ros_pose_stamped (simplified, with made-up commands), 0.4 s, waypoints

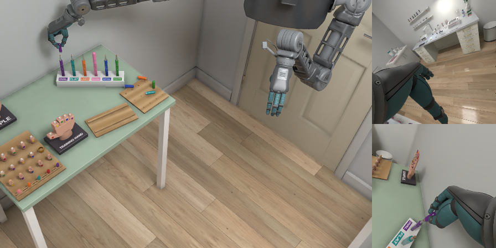R 205 -920 980, 2 -2 -100, 39 -92 3, 4, tips 15 36 124, 24 54 125, 6 56 126, -10 43 55. L 460 -3 1137, 0 0 -100, -100 0 0, 96, tips 15 12 123, 21 -106 124, 4 -106 125, -13 -107 122. Base. Camera 1638 -170 2301, -65 -7 -76, -19 98 7
right_pose: {position: {x: 0.2052, y: -0.9203, z: 0.9797}, orientation: {x: 0.980, y: 0.198, z: 0.007, w: 0.014}}
right_gripper: {position: 0.0039}
right_thumb: {thumb_x: 0.0151, thumb_y: 0.0361, thumb_z: 0.1240}
right_index: {index_x: 0.0243, index_y: 0.0544, index_z: 0.1252}
right_middle: {middle_x: 0.0065, middle_y: 0.0556, middle_z: 0.1260}
right_ring: {ring_x: -0.0099, ring_y: 0.0431, ring_z: 0.0554}
left_pose: {position: {x: 0.4596, y: -0.0029, z: 1.1369}, orientation: {x: 0.707, y: -0.707, z: 0.000, w: 0.000}}
left_gripper: {position: 0.0960}
left_thumb: {thumb_x: 0.0150, thumb_y: 0.0120, thumb_z: 0.1231}
left_index: {index_x: 0.0211, index_y: -0.1057, index_z: 0.1242}
left_middle: {middle_x: 0.0040, middle_y: -0.1062, middle_z: 0.1253}
left_ring: {ring_x: -0.0126, ring_y: -0.1069, ring_z: 0.1215}
base: {forward: 0.0000, left: 0.0000, turn_left: 0.000}

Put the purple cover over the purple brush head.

right_pose: {position: {x: 0.2058, y: -0.9237, z: 0.9725}, orientation: {x: 0.980, y: 0.199, z: 0.007, w: 0.016}}
right_gripper: {position: 0.0000}
right_thumb: {thumb_x: 0.0151, thumb_y: 0.0451, thumb_z: 0.1220}
right_index: {index_x: 0.0224, index_y: 0.0504, index_z: 0.1242}
right_middle: {middle_x: 0.0055, middle_y: 0.0496, middle_z: 0.1240}
right_ring: {ring_x: -0.0099, ring_y: 0.0427, ring_z: 0.0558}
left_pose: {position: {x: 0.4594, y: -0.0025, z: 1.1369}, orientation: {x: 0.707, y: -0.707, z: 0.000, w: 0.000}}
